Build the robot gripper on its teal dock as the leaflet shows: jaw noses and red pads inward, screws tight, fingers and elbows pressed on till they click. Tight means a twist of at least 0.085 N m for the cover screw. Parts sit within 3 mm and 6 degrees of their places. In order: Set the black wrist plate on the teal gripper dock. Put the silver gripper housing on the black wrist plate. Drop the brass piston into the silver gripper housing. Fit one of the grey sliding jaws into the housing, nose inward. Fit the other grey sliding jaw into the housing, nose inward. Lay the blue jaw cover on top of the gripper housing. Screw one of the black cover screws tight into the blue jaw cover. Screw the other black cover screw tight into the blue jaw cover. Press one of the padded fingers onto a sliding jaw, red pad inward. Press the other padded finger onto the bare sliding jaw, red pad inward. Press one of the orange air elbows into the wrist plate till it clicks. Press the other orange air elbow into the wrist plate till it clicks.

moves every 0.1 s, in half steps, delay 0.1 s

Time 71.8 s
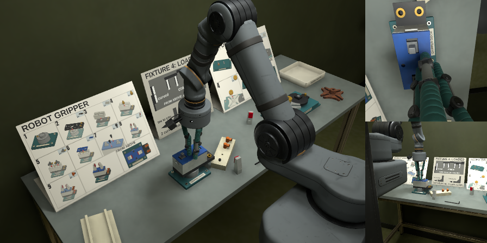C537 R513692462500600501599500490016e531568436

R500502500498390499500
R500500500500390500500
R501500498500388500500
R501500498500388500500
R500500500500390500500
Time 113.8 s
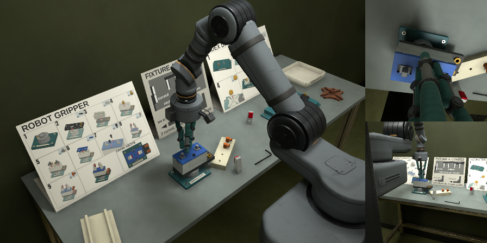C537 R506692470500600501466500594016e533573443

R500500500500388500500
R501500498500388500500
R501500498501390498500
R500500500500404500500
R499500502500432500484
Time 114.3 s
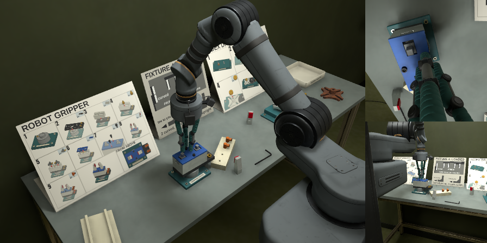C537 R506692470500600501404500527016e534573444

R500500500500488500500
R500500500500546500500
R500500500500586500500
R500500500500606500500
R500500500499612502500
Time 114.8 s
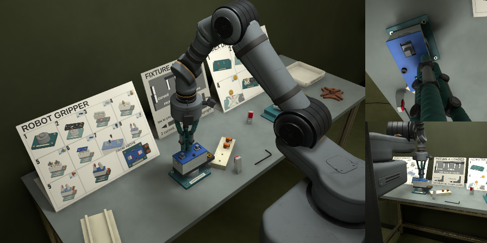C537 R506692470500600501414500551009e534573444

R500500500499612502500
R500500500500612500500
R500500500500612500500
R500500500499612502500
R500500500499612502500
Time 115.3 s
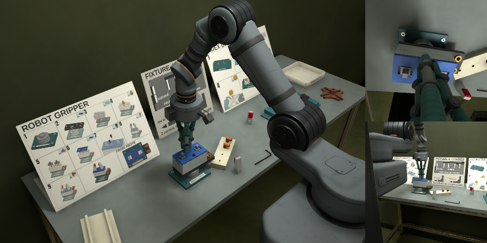C537 R506692470500600501515499599009e532573443

R500500500499612502500
R500500500499614502500
R500500500500612500500
R500500500500612500500
R500500500499614502500
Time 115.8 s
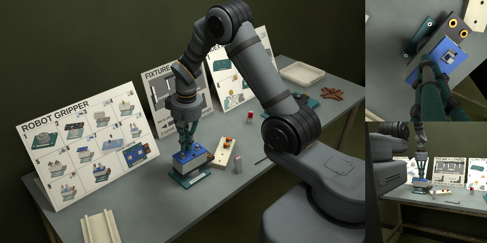C537 R506692470501600501591499542009e531573442

R500500500499612502500
R500500500500612500500
R500500500500612500500
R500500500500612500500
R500500500500612500500
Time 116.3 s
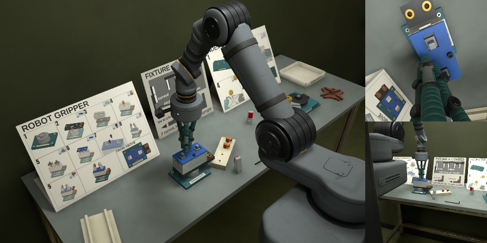C537 R506692470500600500573500431009e529573440

R500500500502612501500
R500500500502612501500
R500498500500612500500
R500498500499604502500
R500498500499566502500
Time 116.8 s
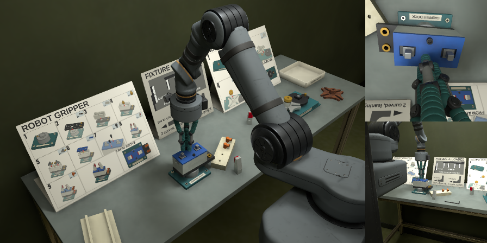C537 R506692470500600500476500403009e528574437

R500498500500522500500
hold
hold
hold
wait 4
R500498500500452500510
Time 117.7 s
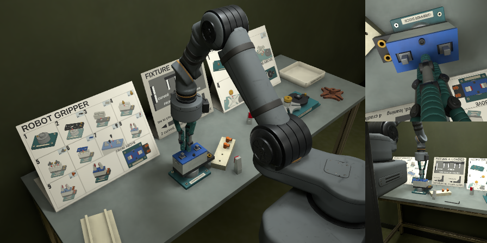C537 R506692470500600500467500406009e528574437

R500498500500404500507
R500498500500390500500
R500500500501388498500
R500500500501388498500
R501500498500386500500
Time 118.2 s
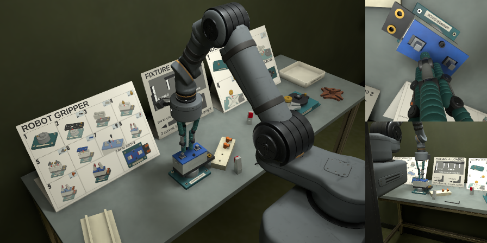C537 R506692470501600501562500422016e528573439

R500500500500388500500
R500500500500388500500
R500500500498388499500
R500500500498388499500
R500500500500388500500
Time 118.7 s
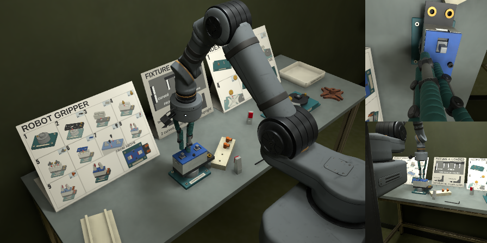C537 R506692470500600501600499507016e530572441

R500500500500388500500
R500500500500388500500
R500500500500386500500
R500500500500388500500
R500500500501388498500
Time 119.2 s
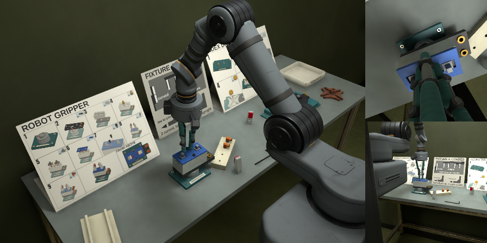C537 R506692470500600501530499595016e532572442

R500500500501388498500
R500500500498388499500
R500500500498386499500
R500500500500388500500
R501500498500388500500
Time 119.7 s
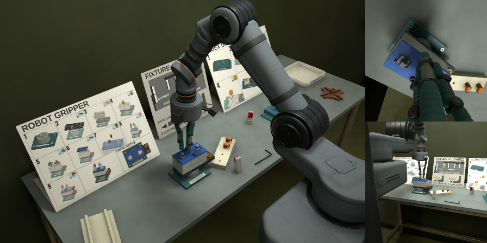C537 R506692470500600500430500571016e534573444

R500500500501390498500
R500500500501404498500
R500500500500432500484
R500500500499490502500
R500500500500546500500
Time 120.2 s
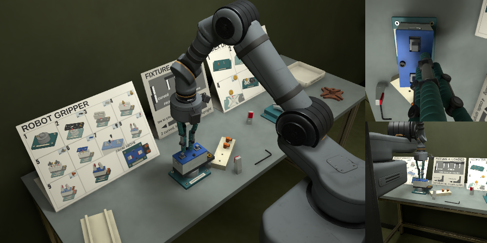C537 R506692470500600500401500512010e535573444

R500500500500584500500
R500500500500604500500
R500500500499612502500
R500500500499614502500
R500500500499614502500
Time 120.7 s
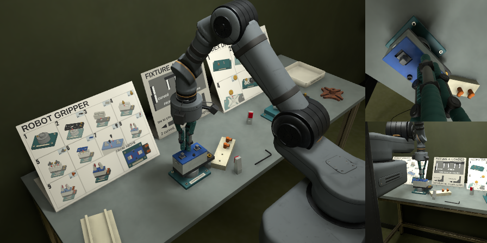C537 R506692470500600501453499588009e534573444

R498500499500612500500
R500500500498612499500
R500500500499612502500
R500500500499614502500
R500500500499612502500
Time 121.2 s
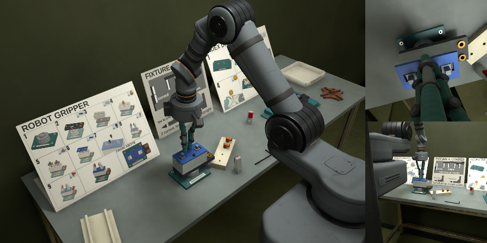C537 R506692470500600500556500583009e532573443

R500500500500612500500
R500500500500612500500
R500500500500612500500
R500500500499614502500
R500500500501614503500
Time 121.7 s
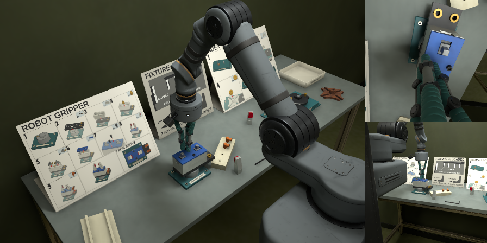C537 R506692470500600500600500500008e530573441

R500500500500612500500
R500500500500612500500
R500500500500612500500
R500500500500612500500
R500500500500612500500
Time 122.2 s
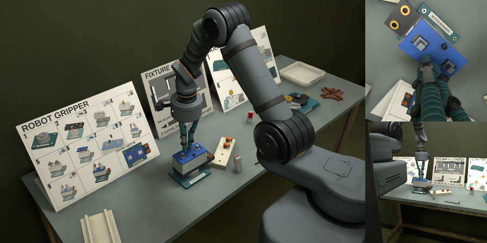C537 R506692470500600500547500412009e529573439

R500498500500612500500
R500498500500604500500
R500498500500564500500
R500498500502522501500
hold
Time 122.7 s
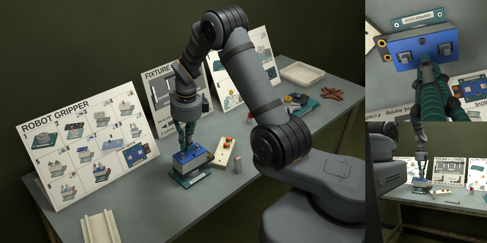C537 R506692470500600501466501406009e528574437

hold
R500498500500450500510
R500498500500402500507
R500498500500388500500
R500500500501388498500
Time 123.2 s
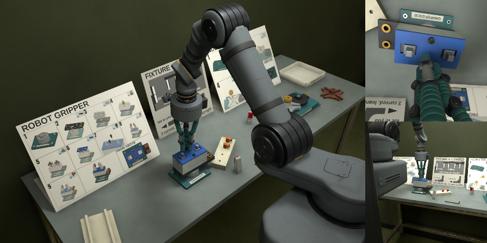C537 R506692470500600501524501403016e528573438

R500502500501388498500
R500502500498388499500
R500500500498388499500
R500500500500386500500
R500500500500386500500
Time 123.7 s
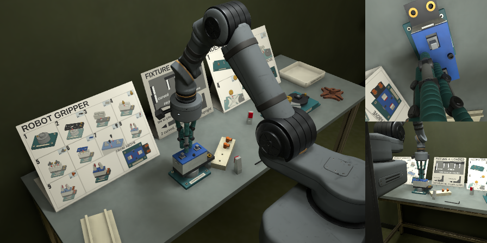C537 R506692470500600501594500466016e529573440

R500500500500388500500
R500500500500388500500
R500500500500388500500
R500500500501388498500
R500500500501388498500
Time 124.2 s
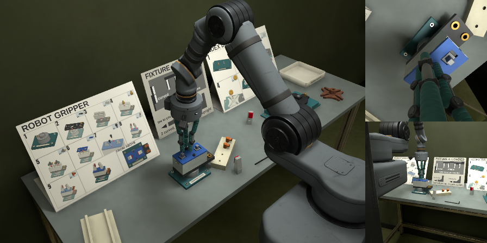C537 R506692470500600501566499575016e531572442

R500500500498388499500
R500500500498386499500
R500500500500386500500
R500500500500388500500
R501500498501388498500
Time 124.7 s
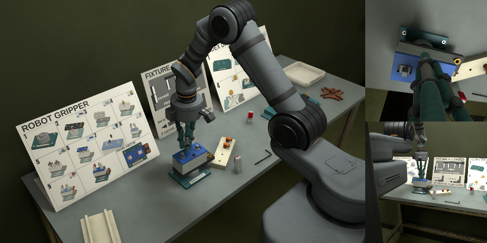C537 R506692470500600501465499594016e533573443

R500500500501386498500
R500500500500386500500
R500500500500392500500
R500500500500406500500
R500500500500430500484
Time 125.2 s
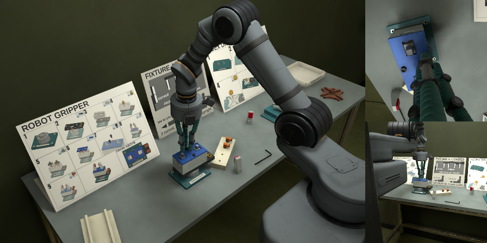C537 R506692470500600501403500526016e535573444

R500500500500488500500
R500500500500546500500
R500500500500586500500
R500500500500606500500
R500500500499612502500
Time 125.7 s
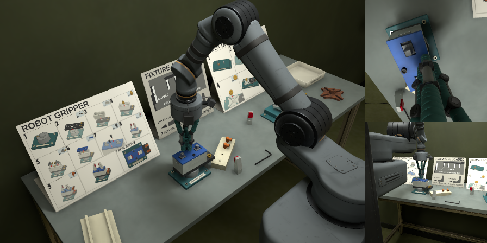C537 R506692470500600501419500558009e534573444

R500500500499614502500
R500500500497612501500
R500500500498612499500
R500500500500612500500
R500500500500612500500
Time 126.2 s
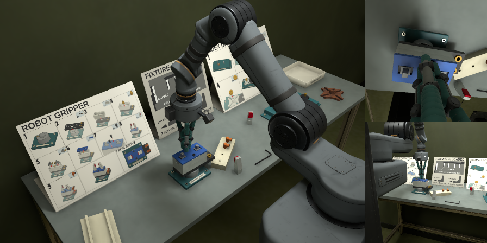C537 R506692470501600500514499599007e532573443

R500500500499614502500
R500500500499614502500
R500500500500614500500
R500500500500612500500
R500500500500612500500
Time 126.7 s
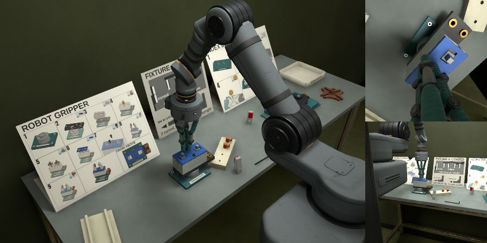C537 R506692470500600500594499533007e531573442

R500500500502612501500
R500500500502614501500
R500498500499614502500
R500498500499612502500
R500498500500612500500
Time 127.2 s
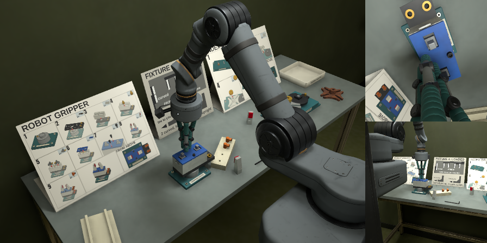C537 R506692470500600500580500440007e529573440

R500498500500612500500
R500498500500612500500
R500498500500612500500
R500498500502606501500
R500498500502566501500
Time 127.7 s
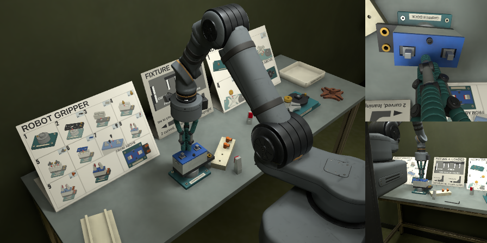C537 R506692470500600500485500401007e528574438

hold
hold
hold
R500498500500456500510
R500498500500412500508
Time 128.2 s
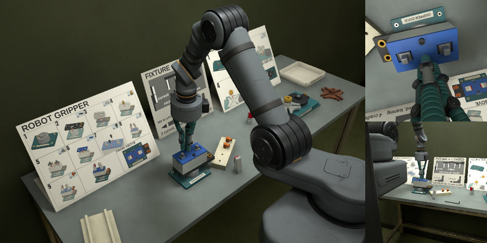C537 R506692470500600501480501402009e528574437

R500500500500396500500
R500502500501396498500
R500500500501396498500
R501500498498396499500
R500500500498396499500
